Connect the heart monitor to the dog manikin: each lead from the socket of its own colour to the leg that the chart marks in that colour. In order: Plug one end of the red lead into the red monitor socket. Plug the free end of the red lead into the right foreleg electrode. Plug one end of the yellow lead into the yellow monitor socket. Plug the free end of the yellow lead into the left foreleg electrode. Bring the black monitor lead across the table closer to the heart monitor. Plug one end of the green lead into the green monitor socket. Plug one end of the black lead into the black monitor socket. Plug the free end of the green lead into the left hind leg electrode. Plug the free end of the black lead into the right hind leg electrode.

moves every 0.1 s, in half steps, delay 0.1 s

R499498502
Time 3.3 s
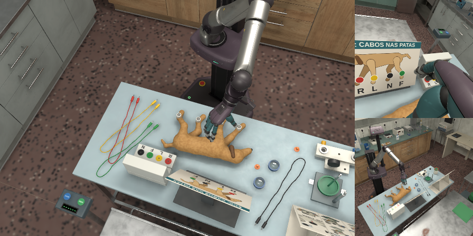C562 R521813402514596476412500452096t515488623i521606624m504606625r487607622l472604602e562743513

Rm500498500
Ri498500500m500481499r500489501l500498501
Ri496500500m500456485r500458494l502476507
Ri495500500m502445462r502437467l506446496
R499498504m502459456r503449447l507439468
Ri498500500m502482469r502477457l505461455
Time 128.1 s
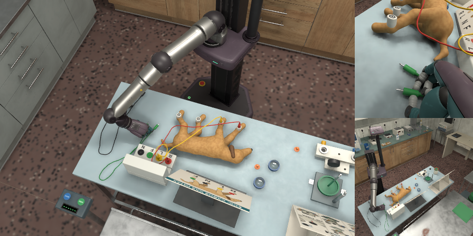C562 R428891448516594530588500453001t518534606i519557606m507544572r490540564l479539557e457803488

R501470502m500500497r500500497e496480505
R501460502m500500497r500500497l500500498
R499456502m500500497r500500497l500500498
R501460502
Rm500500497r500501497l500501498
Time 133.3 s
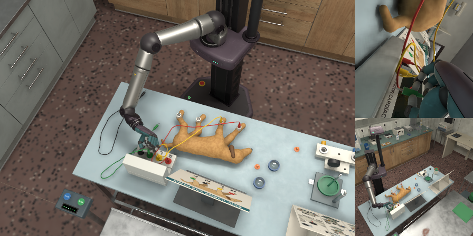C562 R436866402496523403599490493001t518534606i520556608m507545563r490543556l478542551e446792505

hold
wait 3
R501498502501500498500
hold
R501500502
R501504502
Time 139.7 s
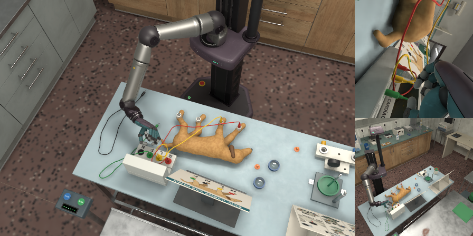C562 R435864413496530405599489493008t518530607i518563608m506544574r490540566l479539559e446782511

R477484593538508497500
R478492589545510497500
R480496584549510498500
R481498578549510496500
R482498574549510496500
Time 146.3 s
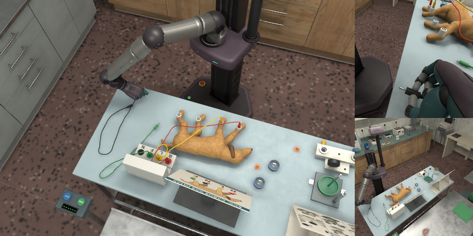C562 R421882500522591534584500446001t518535606i519556607m506544566r490541558l479540553e451780504

R504448464477494508500t502518489i504483489m500501498l500501499
R505448454467494507500t502518490r500501499l500501499
R504456451458494507500m500501499r500501499
R505466449452494507500i504483489
R503472449450494506500
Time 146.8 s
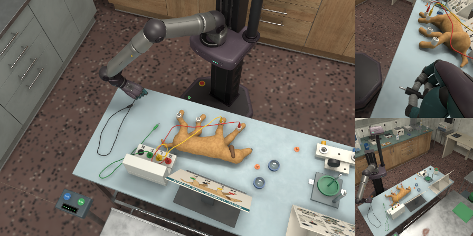C562 R422874491517597517586494449001t518535606i519556607m506545563r490542556l478542551e453770508

R503476447450494506500
R503480447450494506500
R503482447452494509500
R504484445452494509500
R504486443451494511500
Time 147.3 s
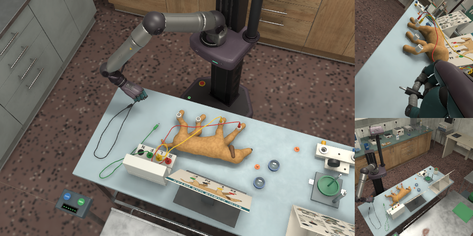C562 R422870479512598485589482457001t518535606i519556607m506545563r490542556l478542551e453766513

R501488440451496511500
R502490438450496513500e485502529
R500494435450496513500
R501496434452496513500
R500498429452496515500
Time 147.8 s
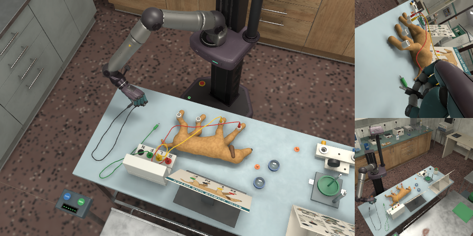C562 R422868466506588453592477467001t518535606i519556607m506545563r490542556l478542551e450766518

R502498423452496515500
R501500419453496517500
R500498415453496517500
R501496411455496520500
R503490405454496522500
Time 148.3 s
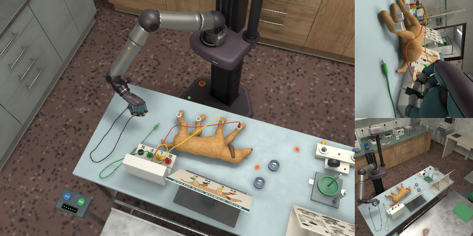C562 R421867449499569428595478478001t518535606i519556607m506545563r490542556l478542551e447772519

R504482401456496522500
R507472398457496525500
R508462394457494525500e494528484
R511452391459494527500e497524480
R514456387461492526500
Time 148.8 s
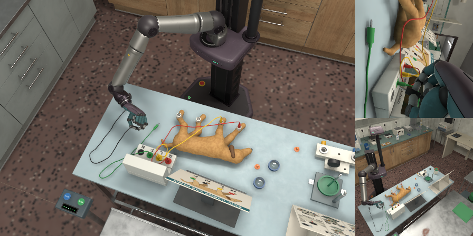C562 R422862427493544411598489486001t518535606i519556607m506545563r490542556l478542551e445778516

R516470388465492525500
R516496405473492519500
R511526434
R506538466493496504500
R503530488
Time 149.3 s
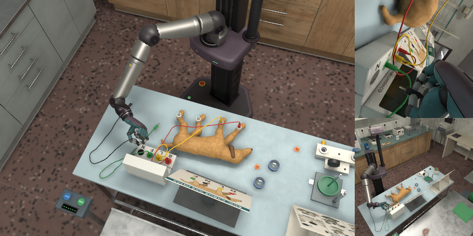C562 R424859408493525403600500493001t518535606i519556607m506545563r490542556l478542551e445787508

hold
hold
R501500502
hold
hold
hold
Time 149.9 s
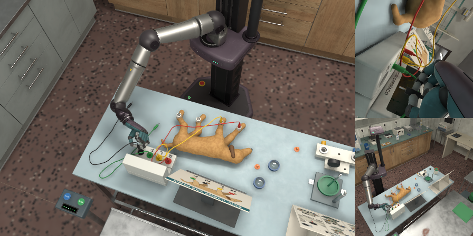C562 R424862407493524403600500493001t518535606i519556607m506545563r490542556l478542551e445789507

hold
R502514501
R502530501
R502536501
R502532501
R501520502
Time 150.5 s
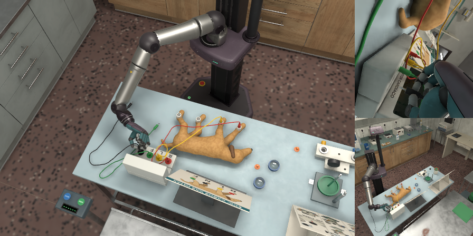C562 R424867407494524403600500493001t518535606i519556607m506545563r490542556l478542551e445793507

R501516502
R501512502
R501510502
R502510501
R501510502
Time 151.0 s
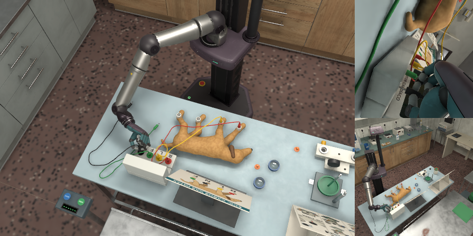C562 R424870407493524403600500493001t518535606i519556607m506545563r490542556l478542551e444795506

hold
hold
hold
R500504500502500501500
R500510500
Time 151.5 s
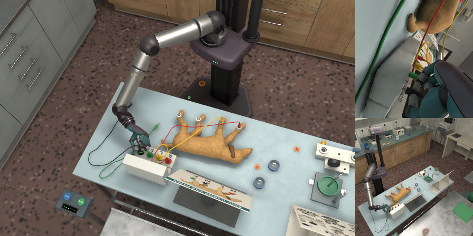C562 R424871407493525403600500493001t518535606i519556607m506545563r490542556l478542551e444796506

R500514500504500501500
R500518500
R500518500
R502520501
R501522502
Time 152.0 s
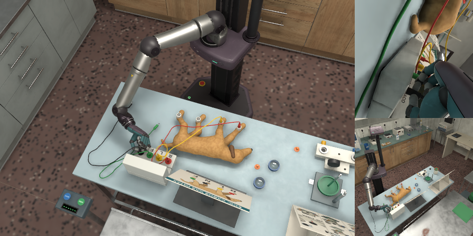C562 R424873406494526404600501493000t517535605i519556607m506545563r490542556l478542551e445798505

R499522502
R501520502
hold
R501516502
hold
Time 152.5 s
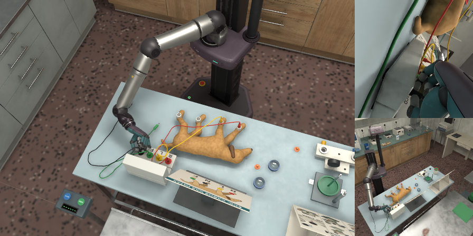C562 R424874406493526404600501493000t515536605i519556608m506545563r490542556l478542551e445799505

hold
R501506502t504514493i503486491r500501499
R501500502t503510495i502489494
R501496502t504508497i502491496
R501494502500500500500t503506497i501492496
Rt502505498i501493497
Ri501494497
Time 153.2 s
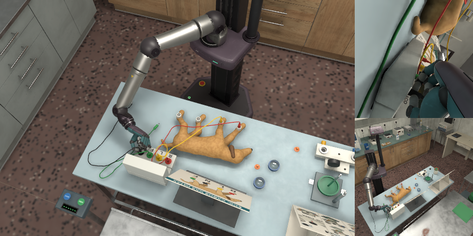C562 R424874407493527404600500493001t516535606i518557608m506545563r490543556l478542551e445798505

Rt501504498i501495497
Ri501495498
Rt501503499r500500501
Ri501495498m500500501
Rt500502500i500498499
Rt500501500i500500499m500500499r500500499
Rt500498500i500502500m500500499
Rt500496501i499504500
Rt500496500
Rt500497499
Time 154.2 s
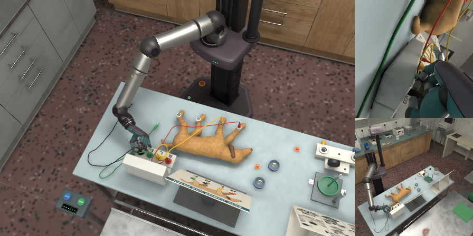C562 R424874407493526404600500493007t516531607i518561608m506545562r490543556l478542551e445798505

Rt501500499i500502499m500499505r500500503l500498504
Rt501501500m500498507r500499504l500499503
R501494511m500499508r500498507l501498506
R502490528m500500506r500499504l500500503e491482522
R502474544m500500505r499500503l500500503
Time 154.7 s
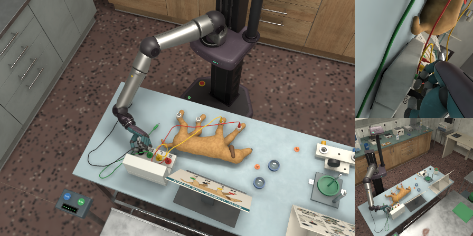C562 R424873408493526404600500493007t517531606i518563607m506543571r490541562l478540557e444797506

R505454556m500500502r500500502l500500502
R505448547m500500502r500500502
R503462532r500500502
R502482515r500500501l501500501
Rr500499501
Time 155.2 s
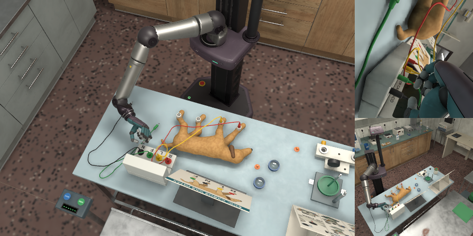C562 R425866416493526404600501493007t517531606i518563607m506543574r490541565l478540559e443787512

Rr500499501
Rl500499501
R503498505502500501500
R505496520511504499500
R510494536521510498500
R514492546533516495500
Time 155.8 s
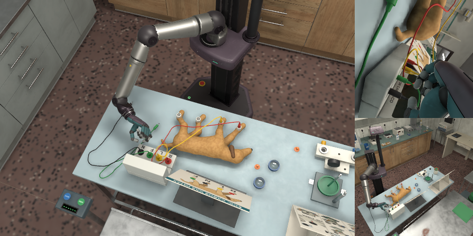C562 R425866418492531405600500492007t517531606i518563607m506543574r490540566l479539560e444784512

R517494542539518495500
R516498536544520492500
R516500530546520493500
R515500527547520491500
R515498525547520489500
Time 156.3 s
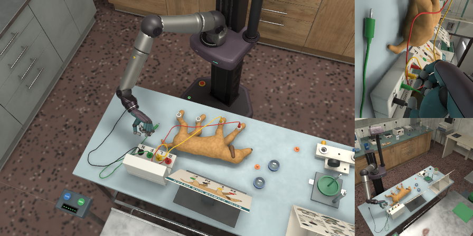C562 R428867425482557420598500478007t517531606i518563607m506543574r490540566l479539560e452769511

R514500525548520487500
R514500523546520486500
R512502522546520486500
R513504520544520484500t500496500i499504500
R511504520544520484500
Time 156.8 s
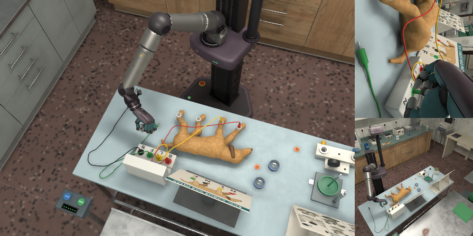C562 R430868431480581444594500465008t517530606i518564607m506543574r490540566l479539560e461762505

R509506519543520481500
R509506519543520481500i500501500
R509510519544520479500
R509512519544520479500e514520467
R508516517542520477500
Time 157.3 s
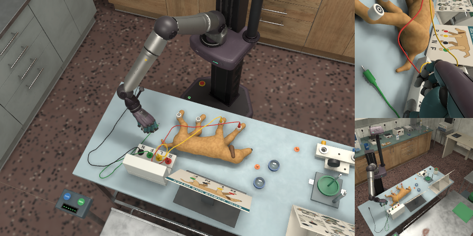C562 R432871435486595474588500452013t517527606i517567608m506543574r490540566l479539560e467763498

R508518517540520476500
R507520519539522474500
R508524517539522474500
R507528519537520473500
R511538520532516476500
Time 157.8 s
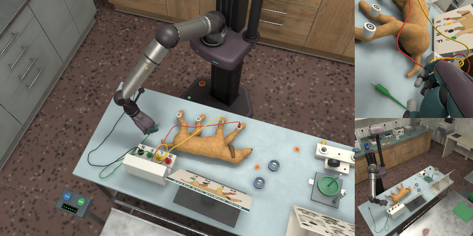C562 R434875440502600502580500440013t517527606i517567608m506543574r490540566l479539560e466771492

R512542522527514481500
R511534518517508486500
hold
hold
hold
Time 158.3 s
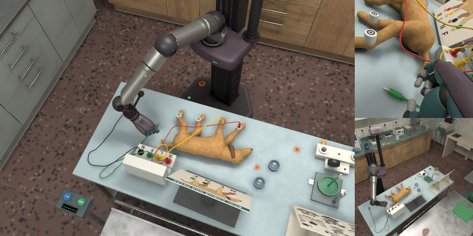C562 R436881443512598513576499435013t517527606i517567608m506543574r490540566l479539560e465777489

hold
R507516512513502491500
R512534522524502482500
R517546528532502476500
R515546527530500476500
R512538522
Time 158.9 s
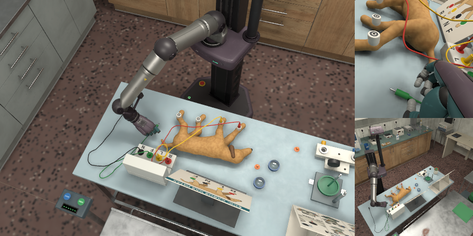C562 R438886446521595524576500435013t517527606i517567608m506543574r490540566l479539560e462787487

R508532515511500491500
R504520507
hold
hold
hold
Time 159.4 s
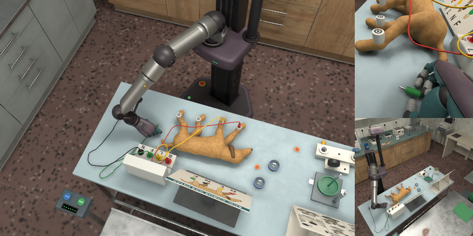C562 R440891448526591531576500435013t518527606i517567607m506543574r490540566l479539560e461792486

Rt500505500i500495500
hold
hold
Ri501496500
R501500502i500496500
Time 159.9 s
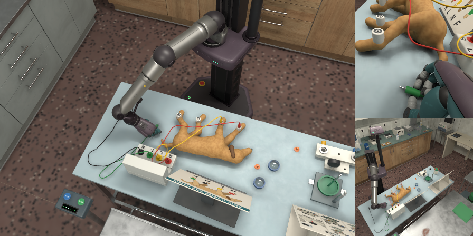C562 R440891448526591531576500435006t518532606i518562607m506543574r490540566l479539560e461792486

R501498502t499502500
R501496502t499503500i500496500
R501492502t500504500i501496500
R501486502t500499500i500499500
R501474502t501503498i501497498m500500499r500500499l500501499
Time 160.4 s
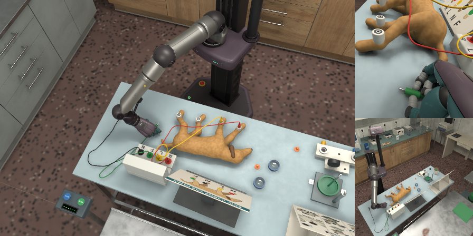C562 R440890448526591531576501435002t517533607i519558608m506543574r490540566l479539560e461791486

R499466502t501507496i501494496m500500497r500500497l501500497
R499458502t501510495i501492495e502472509
R501458502m500500497r500500497l501501497
R501466502t501509496i502491496m500500497r500500497l501501497
Rm500500497
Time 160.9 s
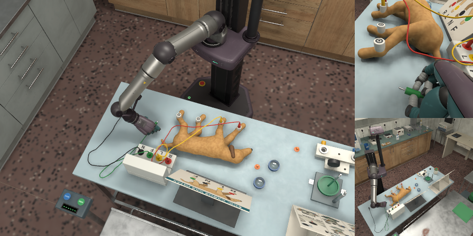C562 R440883448526592531576501435000t518535605i519557607m507544570r490540562l479540556e462786488

Rm500500497r500500497l500500498
Rm500500497l500500498
Rm500500497r500501497l500500498
hold
R504482501495498503500t502514492i502487492m500501497l500501498
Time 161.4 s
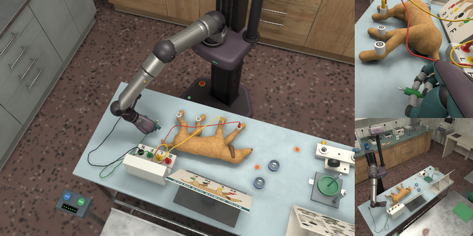C562 R440882449526591531576501435000t518535606i520557608m507544566r490541558l479540553e462785488

R510454501486496511500t502518490i502484489r499501499
R517436499478494519500t502519489i503483489
R518436501470494524500r500501499l500501499
R520448502467492528500r500501499
R519456506464492529500i503482488
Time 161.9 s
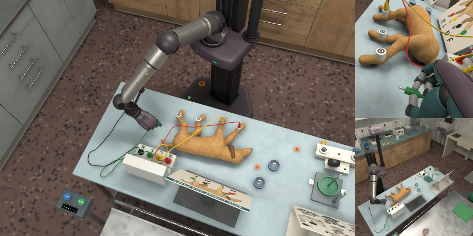C562 R442873448514597518578500437000t518536606i519557608m507545563r490542556l478542551e469769491

R521460506462490529500
R521460506462490529500
R523462507460490528500e526424554
R523464507460490528500
R525468507461490526500
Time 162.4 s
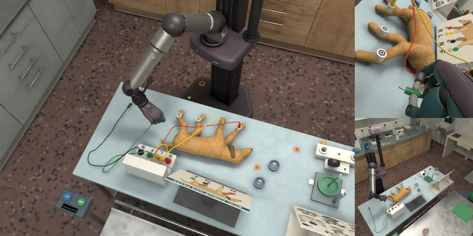C562 R445866447494600492582500443000t518536606i519557608m507545563r490542556l478542551e475753500

R527470508459490526500
R528476510459490526500
R529480515459490526500
R532486518460490524500
R534490520460490524500
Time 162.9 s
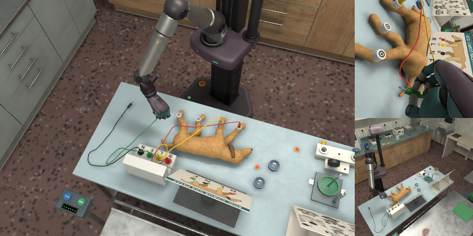C562 R450861448479591464586500448000t518536606i519557608m507545563r490542556l478542551e478743511

R535494523458490523500
R534496525458490523500
R534498527458490523500
R534496525458490523500
R534492525456490522500
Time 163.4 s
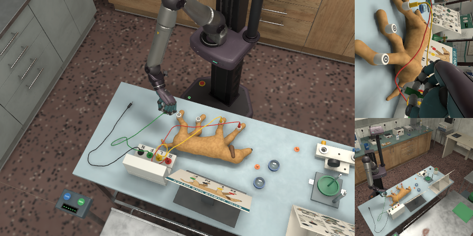C562 R457860451469573439589500454000t518536606i519557608m507545563r490542556l478542551e475741520

R535488523456490522500
R536482521456490521500
R539476518456490521500
R545478517457492519500
R558486517459492517500
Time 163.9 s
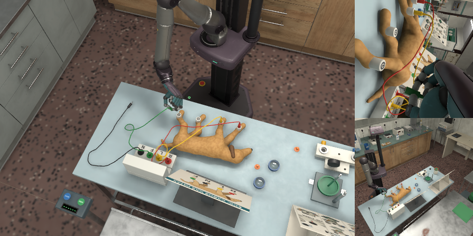C562 R464855454465547419592500460000t518536606i519557608m507545563r490542556l478542551e469743524

R556506514467494513500
R537532509e443556487
R515540505
R503532503
hold
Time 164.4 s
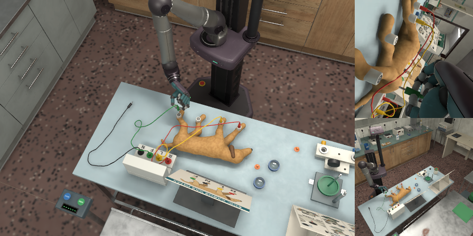C562 R471859456465532412593500463000t518536606i519557608m507545563r490542556l478542551e459752522

R501504502
hold
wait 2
R500514500
R501528498499500502500t503518490m500500499
R499534498
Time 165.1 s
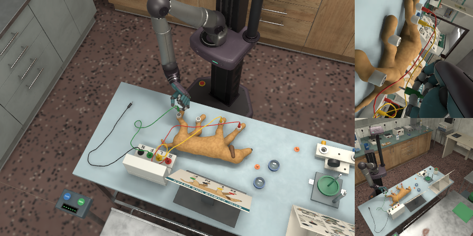C562 R471861456465533412593500463000t518536606i519557608m507545563r490542556l478542551e458755521

R500530500
R499522502
R501516502
R501514502
R502510501
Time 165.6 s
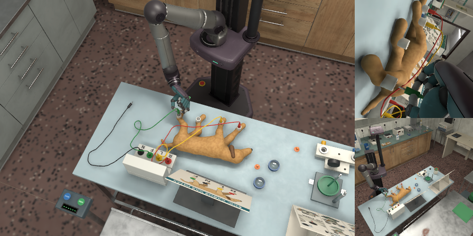C562 R470866455465532412593500463000t518536606i519557608m507545562r490542556l478542551e454760519

R502510501
R500510500
hold
hold
R501500502t503514492i503485490m500501500r500501499
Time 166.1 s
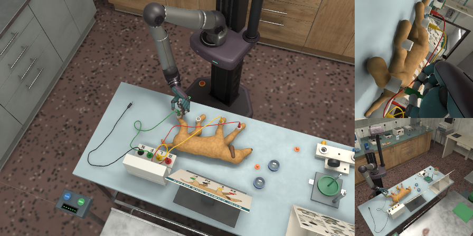C562 R470868455465532412593500463000t518536606i519557608m507545562r490542556l478542551e453761519

Rt502510495i502488493
Rt503512494i503487492
Rt502514493i503486491
R501502502
R501508502
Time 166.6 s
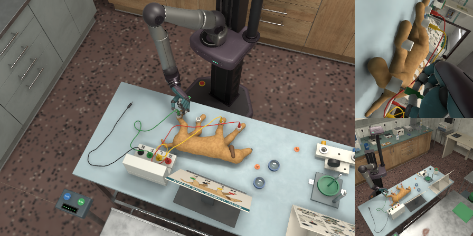C562 R470868455465532412593500463001t518536606i518557608m507546562r490543556l478542551e453761519

R501512502
R501516502t502515491i503484489
R501518502t503517490i504483488
R501520502t504518489i504482487
R501522502t504518490
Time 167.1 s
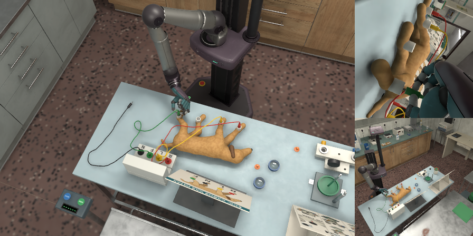C562 R471870455465532412593500463000t517536606i518557608m507546562r490543556l478542551e452764518

R502522501
R502518501
Rt504518489i504482488
hold
hold
